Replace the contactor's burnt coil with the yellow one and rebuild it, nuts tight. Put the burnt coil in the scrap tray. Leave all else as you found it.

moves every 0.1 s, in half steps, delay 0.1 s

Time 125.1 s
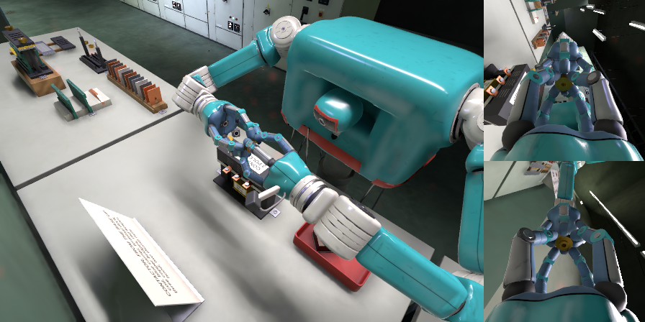C545 R501586345561500420511401508035t500474622i524500621m500522621r476500621e466614454 L504587342440500580452420464020t500515623i517500623m500482623r484500622e599617283

Rt500496501i506500501r494500501
Rm500504501
Ri502500501r498500501
hold
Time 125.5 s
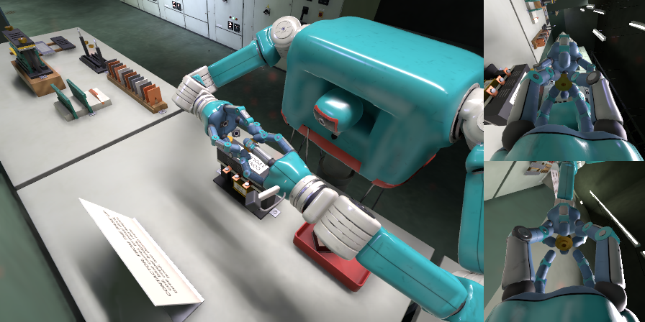C545 R501586345561500420511401508049t500469623i531500623m500531623r468500623e466614454 L504587342440500580452420464020t500515623i517500623m500482623r484500622e599617283

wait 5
R493496513i498500500m500499500r502500500
R484496525498500504500t500505499i491500498m500492498r509500498e496496526
R473496540497500518500t500501500i498500500m500498500r502500500
R463496551497498538500t500506499i492500498m500491498r509500498
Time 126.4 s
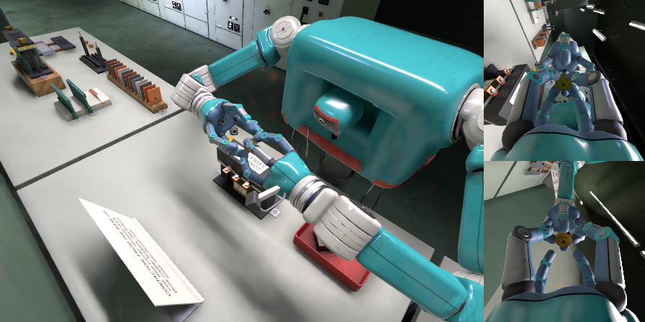C545 R499586348560501420514401509043t500471622i527500622m500528622r473500622e465612459 L504587342440500580452420464020t500515623i517500623m500482623r484500622e599617283

R469498550494494561500t500500501i502500501m500502501r498500501
R479500544493488579500t500503500i495500499m500495499r505500499 L504498504500500496500
R487504539494480585500t500498501i504500501m500504501r496500501e477432516 L517506511498498468500
R494506536496474584500m500503501 L528512522496494436500
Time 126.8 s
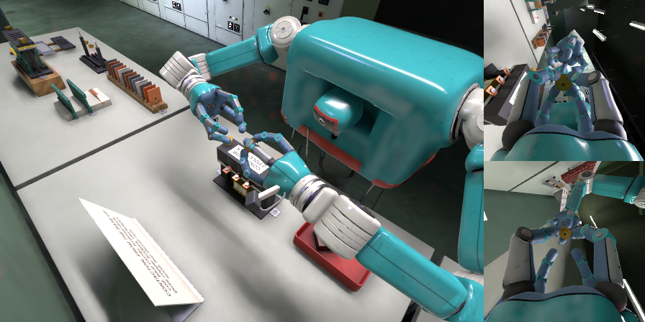C545 R492587358558528423558420515038t500473623i525500622m500525622r475500622e461601465 L504587343440502580449422464020t500515623i517500623m500482623r484500622e600613280

R498508534496468582500 L532514526492488418500
R498508532498464580500 L530514522492480414500
R498508530501458576500 L527512518492472412500
R500508530503452574500 L525510518490464414500
